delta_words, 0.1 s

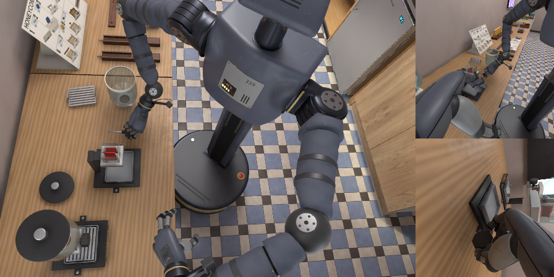R -169 1189 536, -61 79 -4, 6 0 -100, 17, tips 16 28 123, 14 77 125, 7 44 68, -10 40 60, -21 40 55. L 55 838 99, 39 76 52, 74 8 -67, 76, tips 15 -1 124, 23 -92 125, 7 -92 126, -10 -40 65, -21 -39 59. Base. Camera 2020, 13 91 40, 99 -15 0

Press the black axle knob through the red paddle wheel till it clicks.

R up 10 tipaway 0 close 15t504540480i510444472m500500497r500500497l500500499 L right 0t500500500i500500500m500500500r500500500l500500500 B500500500
